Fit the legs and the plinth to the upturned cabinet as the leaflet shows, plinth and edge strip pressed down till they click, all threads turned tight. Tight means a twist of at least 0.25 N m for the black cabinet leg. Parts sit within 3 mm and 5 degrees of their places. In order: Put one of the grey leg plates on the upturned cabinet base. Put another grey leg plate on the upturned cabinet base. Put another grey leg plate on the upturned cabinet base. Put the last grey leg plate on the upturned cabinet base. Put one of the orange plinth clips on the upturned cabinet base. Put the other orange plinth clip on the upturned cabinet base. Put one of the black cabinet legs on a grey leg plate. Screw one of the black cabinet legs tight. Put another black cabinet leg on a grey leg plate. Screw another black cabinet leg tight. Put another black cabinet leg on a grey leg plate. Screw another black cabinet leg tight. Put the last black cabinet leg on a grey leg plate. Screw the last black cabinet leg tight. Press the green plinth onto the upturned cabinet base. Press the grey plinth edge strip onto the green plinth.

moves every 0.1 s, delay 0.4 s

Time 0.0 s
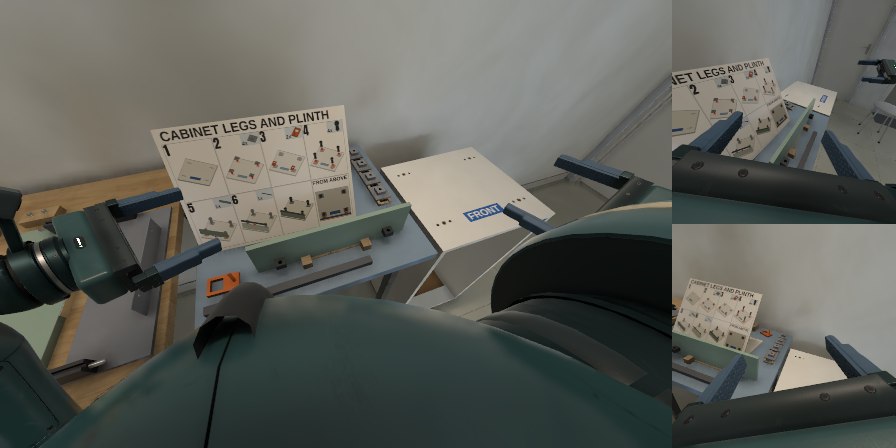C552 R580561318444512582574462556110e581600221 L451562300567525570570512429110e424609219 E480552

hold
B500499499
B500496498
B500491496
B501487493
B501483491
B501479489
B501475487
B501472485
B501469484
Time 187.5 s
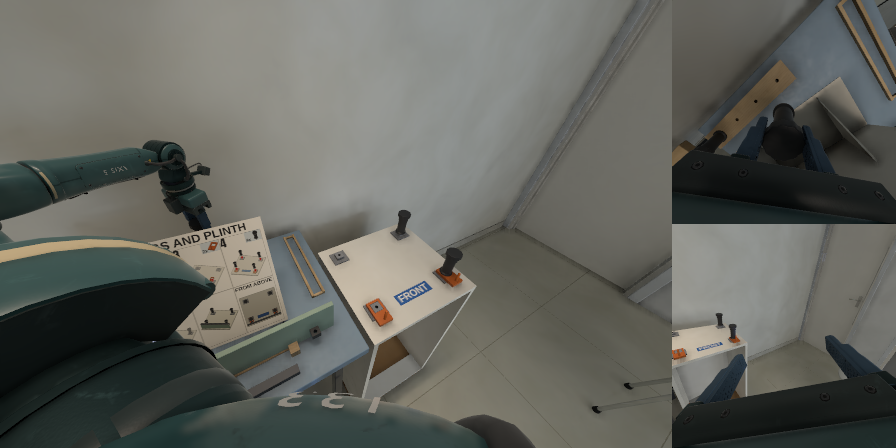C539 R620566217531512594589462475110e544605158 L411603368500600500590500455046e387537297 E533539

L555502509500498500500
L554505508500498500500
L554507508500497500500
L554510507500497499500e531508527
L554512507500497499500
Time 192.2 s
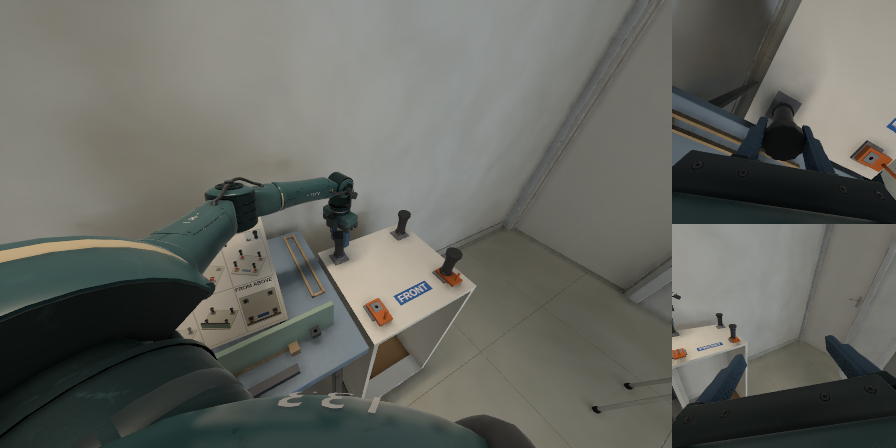C539 R620567217531512594589462475110e544605158 L503633387500600500555500416046e451561336 E533539

L497505504501552499500
L497505504502552499500
L498505505502551499500
L498505505502551499500
L498505506502551498500
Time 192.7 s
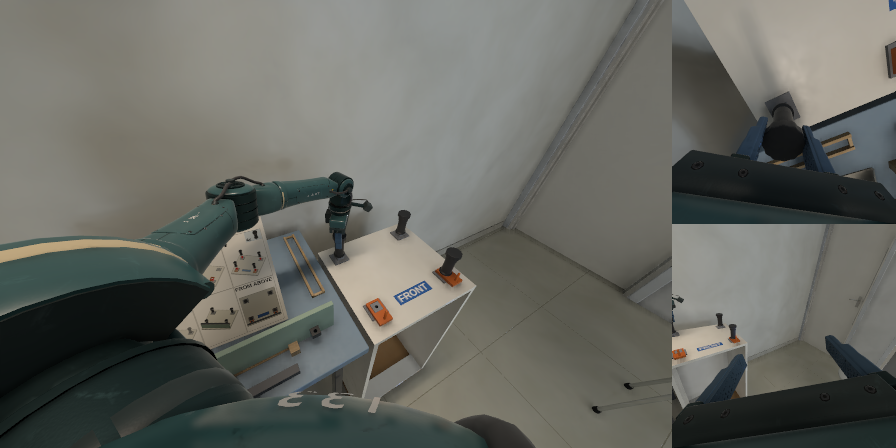C539 R620567217531512594589462475110e544605158 L503633386500600499463499407046e451561336 E533539

L498505506502552498500
L499505506502552498500
L499505506502552498500
L500505506501551497500
L500505506501548498500
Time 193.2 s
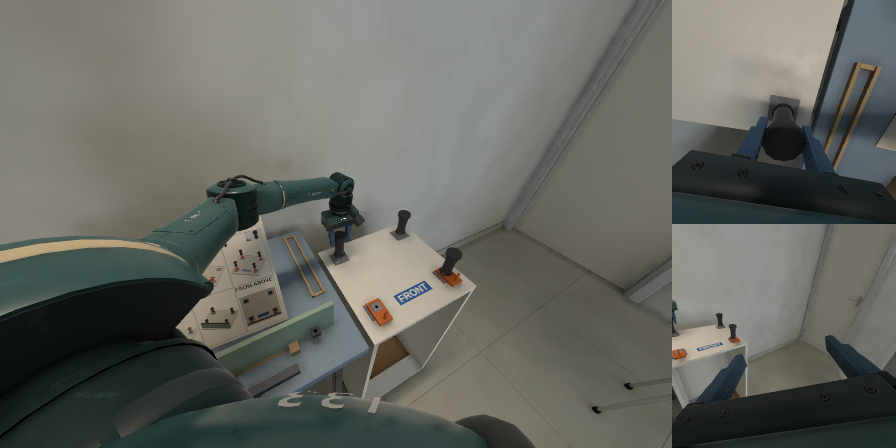C539 R620567217531512594589462475110e544605158 L503633386498600499403498476046e452560336 E533539

L500505506501530498500
L500504506500511498500
hold
hold
L501505505500500498510
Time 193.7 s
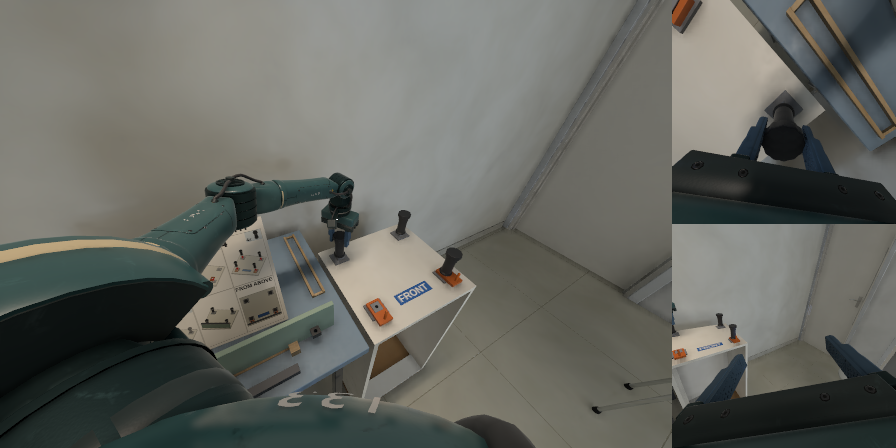C539 R620566217531512594589462475110e544605158 L502633386498600500417499555046e451559336 E533539

L501505505500500498508
L500503502
hold
L500499499500496500500
L500500500499477500500
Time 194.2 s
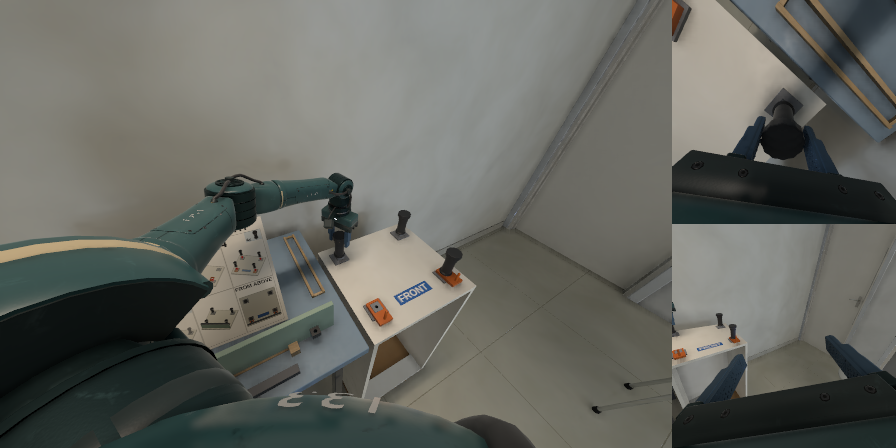C539 R620566217531512594589462475110e544605157 L502634387500600500418499557056e451560335 E533539

L500500500499457500500
L500500499499447500500
L500500499499445501500
L500500500499445501500
L501501500500445500500
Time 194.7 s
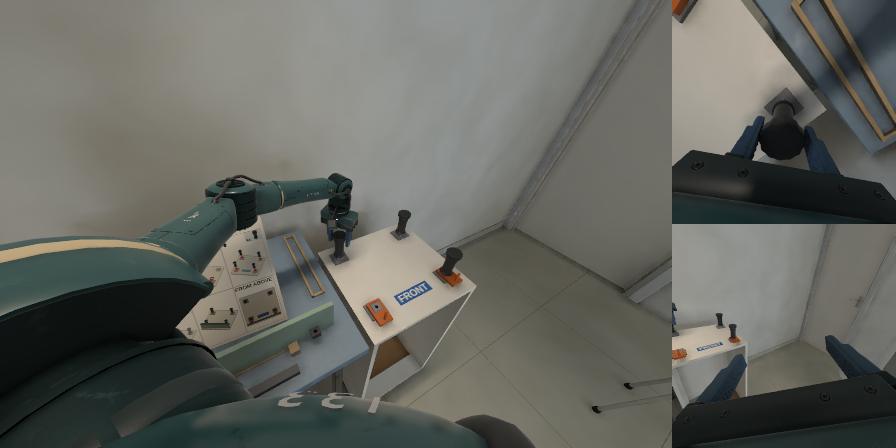C539 R620566217531512594589462475110e544605157 L502634387500600500404500527054e451560336 E533539

L500501500500445500500
L500500500499445500500
L500500499499444500500
L500500499499445501500
L500500500499446501500
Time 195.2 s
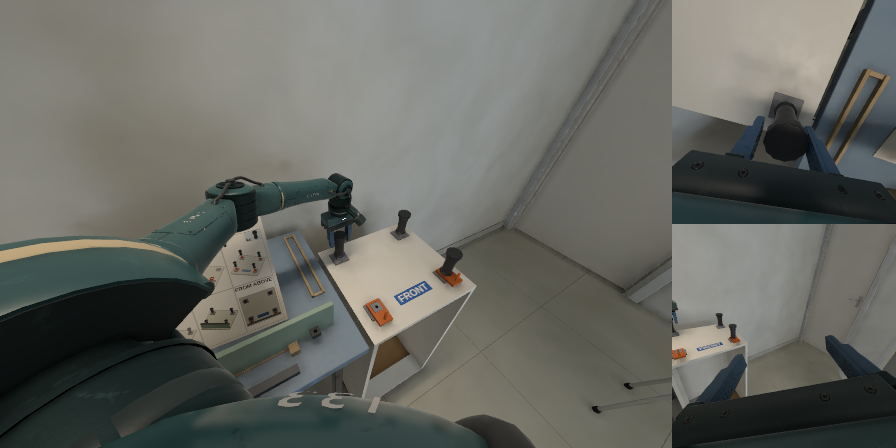C539 R620566217531512594589462475110e544605157 L503634387500600500426500432054e451561335 E533539

L501500500499445500500
L500500500499445500500e499498500
L500500500500445501500
L500500500500446501500
L501500499499446500500
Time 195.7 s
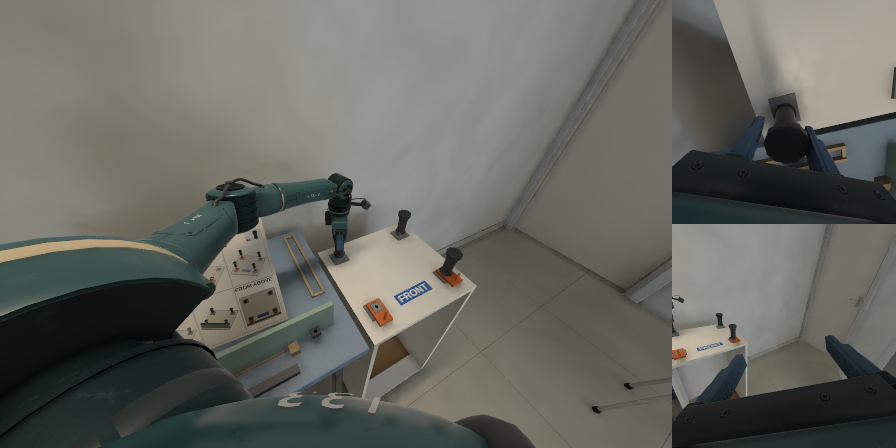C539 R620566217531512594589462475110e544605157 L503634387500600500521500402054e451562335 E533539

L500500500499445500500
L500500500499445501500
L500500499499445501500
L500500499499445500500
L500501499500446500500
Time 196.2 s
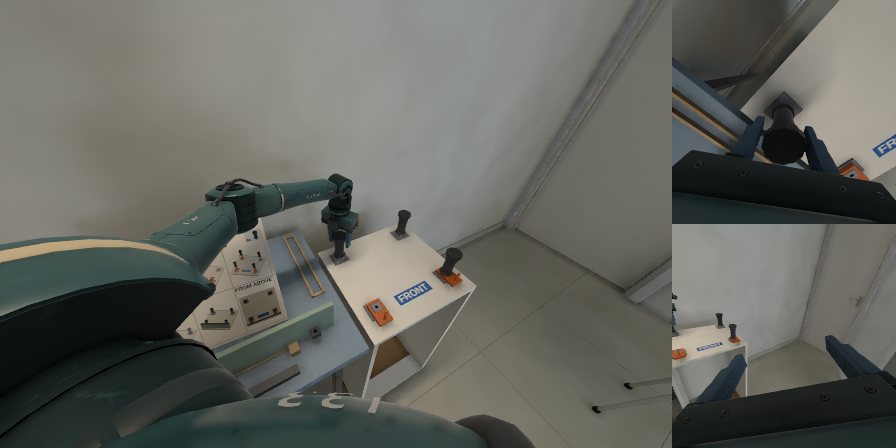C539 R620567217531512594589462475110e544605158 L503634386500600500595500468054e451562335 E533539

L500501500500446501500
L500500500499445501500
L500500500499445500500
L500500500499445500500
L500500500499445500500
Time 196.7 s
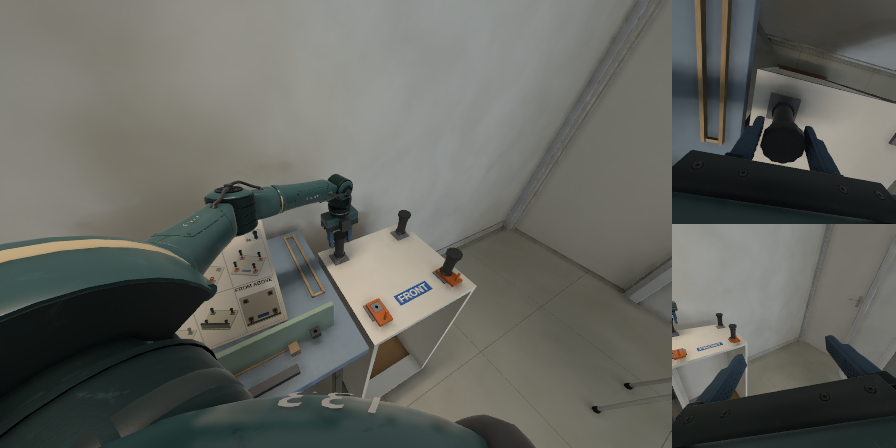C539 R620567217531512594589462475110e544605158 L503634386500600500577500564054e450563335 E533539

L500500499499445501500
L500501499499449501500
L500500500500468500500
L500500500500488500500
hold
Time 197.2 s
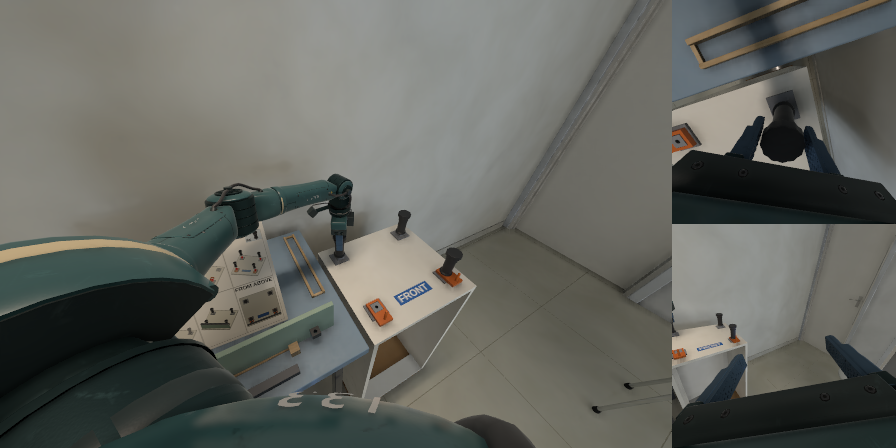C539 R620567217531512594589462475110e544605158 L503634386500600500485500599054e450564334 E533539

L500500500500500500488
hold
hold
hold
L500500500500504500500
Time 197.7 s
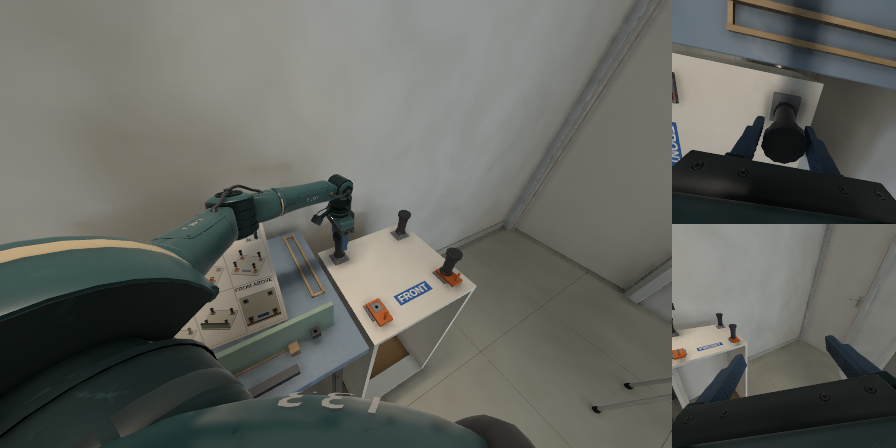C539 R620567217531512594589462475110e544605158 L503634386500600500457500590049e450565334 E533539

L500500500500523500494
L500500500500543500500
L500500500501553499500
L500500500501555499500
L500500500501555499500
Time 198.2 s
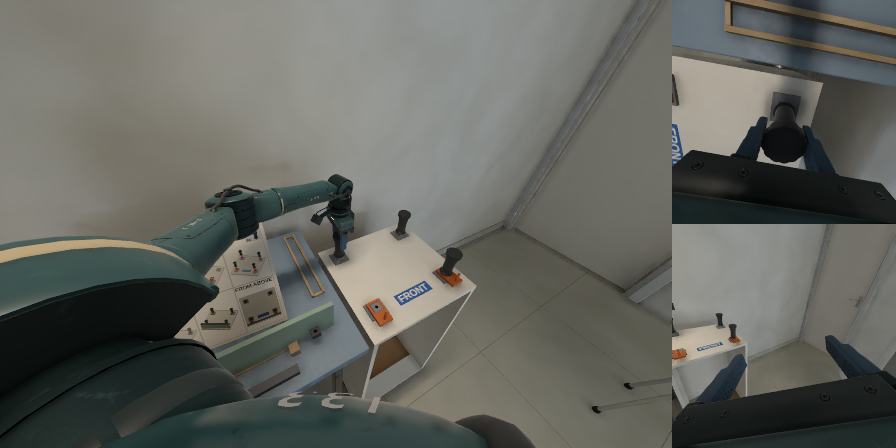C539 R620567217531512594589462475110e544605158 L503634386500600500471500596046e450565334 E533539

L500500501501555499500
L501500501502555499500
L501500501502555498500
L501500501501555498500
L501500501501554498500
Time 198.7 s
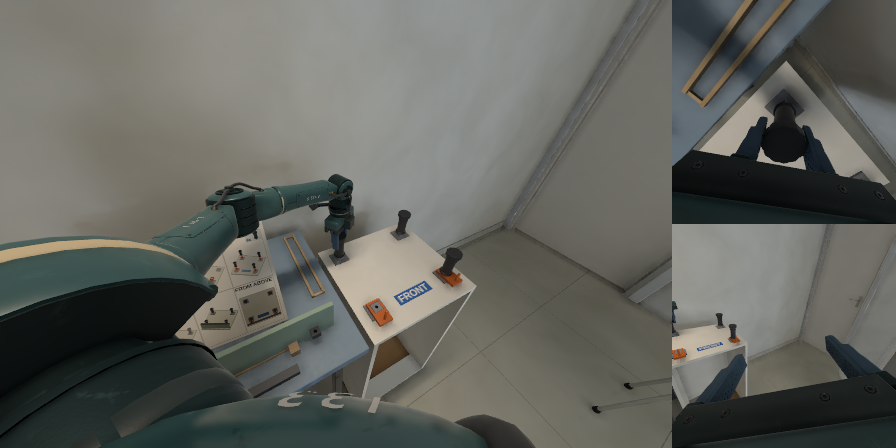C539 R620567217531512594589462475110e544605158 L503634386499600499565501576046e451563335 E533539

L501500501501555498500
L501500501501555498500
L502500501501555497500
L502500501501555497500
L502500501500555498500
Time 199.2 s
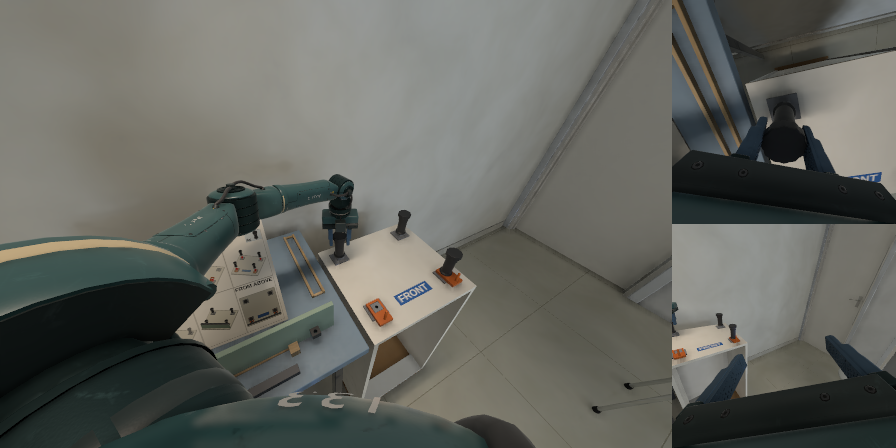C539 R620567217531512594589462475110e544605158 L503634386498600499599502483046e451562335 E533539

L502500500500555498500
L502500500500555498500
L501500500500554499500
L501500500500555499500
L502500500500556499500
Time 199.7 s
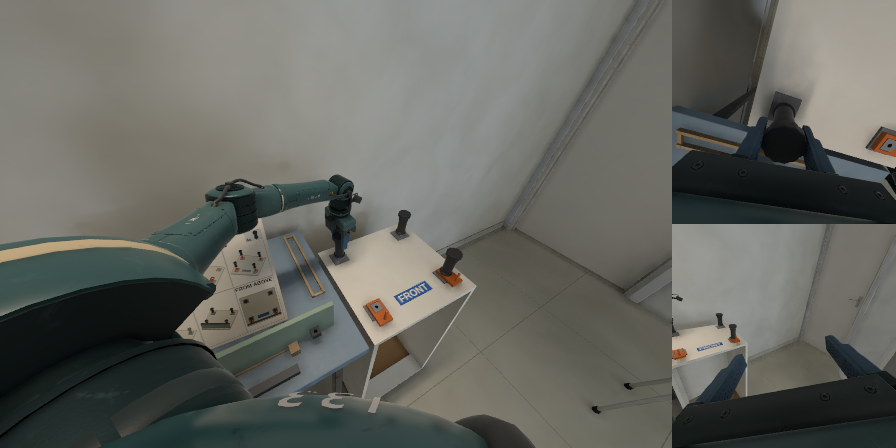C539 R620567217531512594589462475110e544605158 L503634386499600501536501407046e451562335 E533539

L502500500500556499500
L502500500500555499500
L502500500501555499500
L502500500501555499500
L502500500501555498500
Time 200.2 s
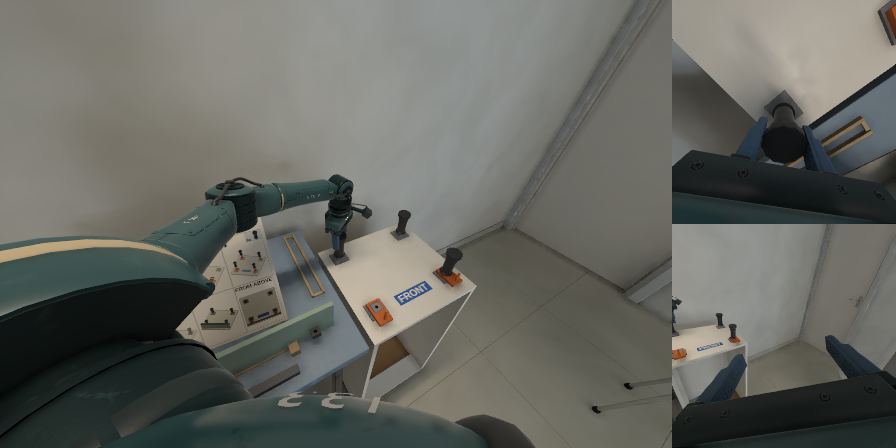C539 R620566217531512594589462475110e544605158 L503634386499600500439499421046e451561335 E533539

L502500500501555498500
L502500500501555498500
L502500500501551498500
L502500500500532498500
L501500500500512499500
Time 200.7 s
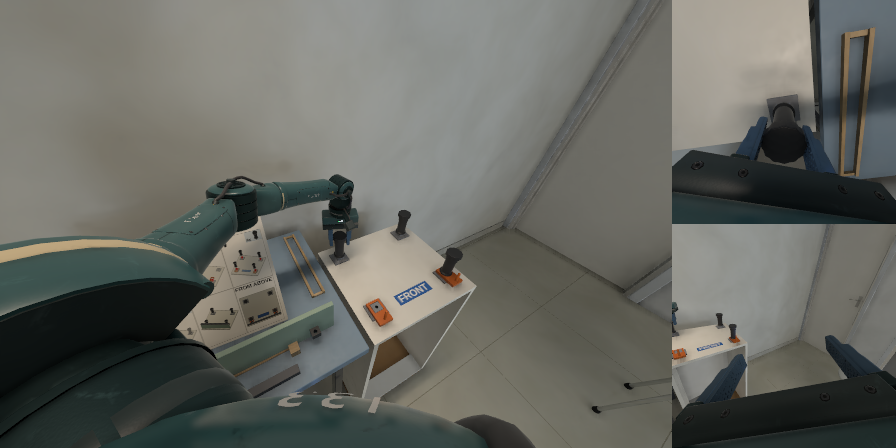C539 R620567217531512594589462475110e544605158 L503634386499600500401499511046e451560336 E533539

hold
hold
L501500500500500499510
L501500500500500499507
hold
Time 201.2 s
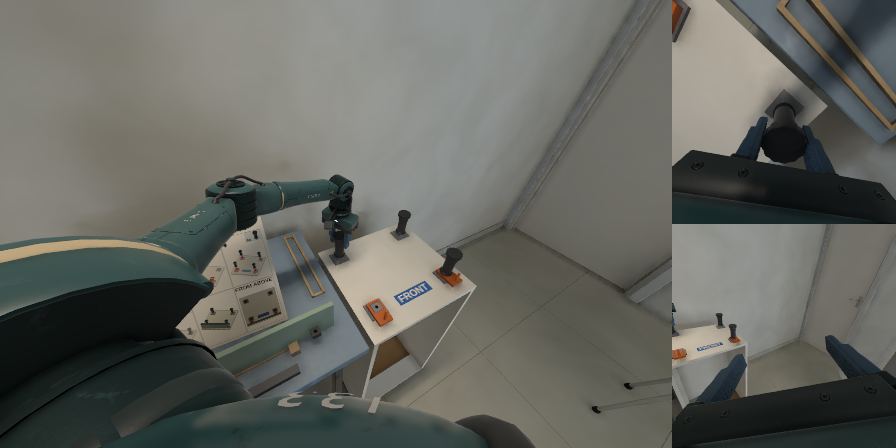C539 R620567217531512594589462475110e544605158 L503634386499600500418499557046e451560336 E533539

L500500500
L499500500499487500500
L499500500499465500500
L500500500499450500500
L500500500499446500500
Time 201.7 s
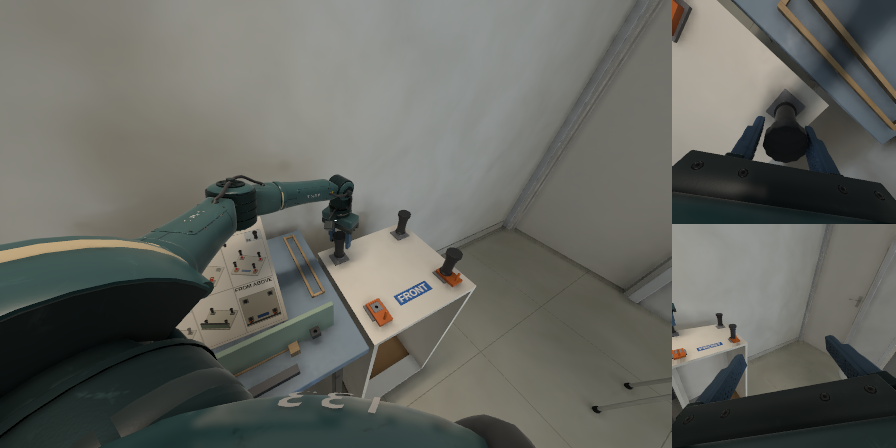C539 R620567217531512594589462475110e544605158 L503634386500600501418499557053e451560336 E533539

L500500500499445501500
L500500500500445501500
L500500500500446500500
L500500500499446500500
L500500500499445500500
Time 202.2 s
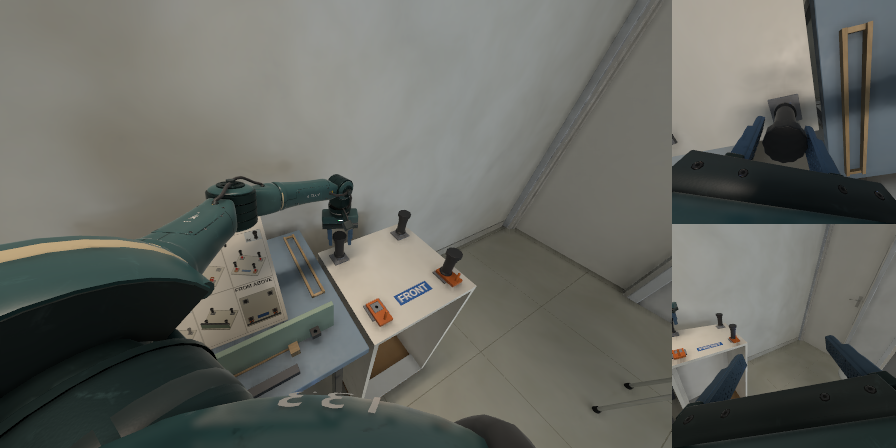C539 R620567217531512594589462475110e544605158 L503634386500600500403500476053e451561335 E533539

L500500499499445500500e499498501
L500499500499445501500
L500499500500445501500
L500500500500445500500
L500500500499445500500
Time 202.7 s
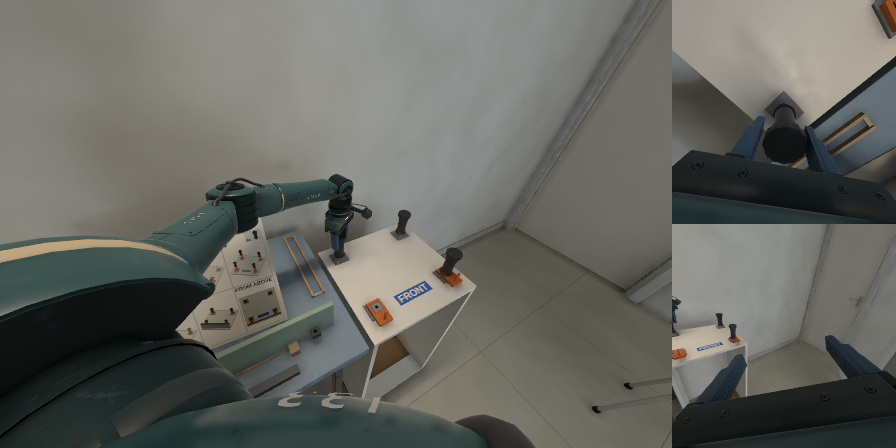C539 R620567217531512594589462475110e544605158 L503634386500600500470500405053e451561335 E533539

L500500500499445500500
L500500500499445501500
L500500500499446501500
L500500500500446501500
L500500500500445501500
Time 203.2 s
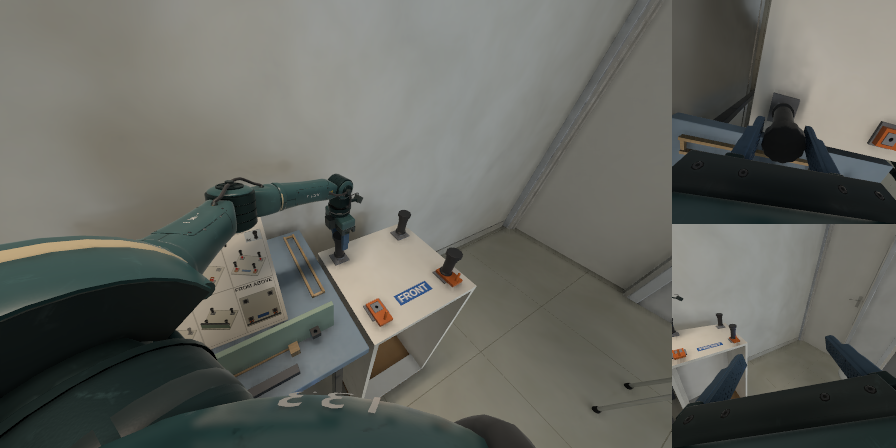C539 R620566217531512594589462475110e544605158 L503634386500600500567500426053e451561335 E533539

L500499500499445500500
L500500500499445500500
L499500500499445500500
L500500500499445501500
L500500500499445501500
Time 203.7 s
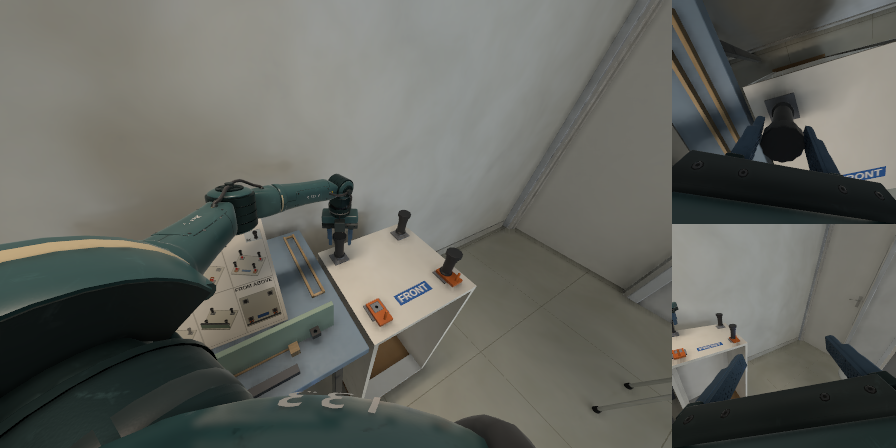C539 R620566217531512594589462475110e544605158 L503634386500600500598500518053e451562335 E533539

L500500500500446500500
L500500500500445500500
L500500500499445501500
L500500499499445501500
L500500499499457500500
